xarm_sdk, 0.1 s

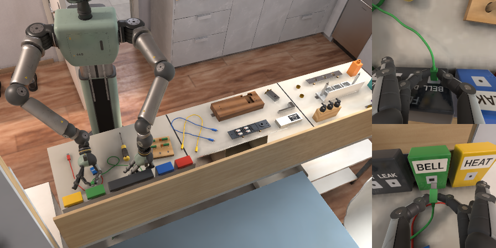R 693 -60 54, 88 13 -46, 16 -99 3, 9, tips 0 -15 143, 23 88 140, 0 12 145, -23 84 143. L 677 194 61, 13 -8 -99, -10 99 -9, 9, tips 0 13 143, 23 -87 141, 0 -13 145, -23 -79 145. Base. Camera 1575 116 1558, -61 19 -77, 20 98 7
right.set_servo_cartesian([693.0, -60.2, 54.2, 176.1, -62.8, 12.6])
right.set_gripper_position(61)
right.move_thumb(0.0, -15.2, 142.5)
right.move_index(23.0, 88.3, 140.5)
right.move_middle(0.0, 11.5, 144.7)
right.move_ring(-23.0, 84.1, 143.0)
left.set_servo_cartesian([677.1, 194.0, 61.0, -174.7, 7.2, -173.7])
left.set_gripper_position(58)
left.move_thumb(0.0, 13.5, 143.2)
left.move_index(23.0, -87.1, 141.3)
left.move_middle(0.0, -12.8, 145.4)
left.move_ring(-23.0, -78.5, 145.3)
base.move(0.0, 0.0, 0.0)

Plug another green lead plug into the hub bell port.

right.set_servo_cartesian([700.0, -59.7, 54.2, 176.1, -62.8, 12.3])
right.set_gripper_position(0)
right.move_thumb(0.0, 14.3, 125.5)
right.move_index(23.0, 87.5, 140.9)
right.move_middle(0.0, -31.0, 113.4)
right.move_ring(-23.0, 88.8, 139.4)
left.set_servo_cartesian([691.1, 196.8, 63.4, -174.6, 8.3, -173.3])
left.set_gripper_position(0)
left.move_thumb(0.0, -17.0, 124.0)
left.move_index(23.0, -89.5, 139.4)
left.move_middle(0.0, 32.5, 111.6)
left.move_ring(-23.0, -78.3, 145.4)
base.move(0.3, 0.1, 0.0)
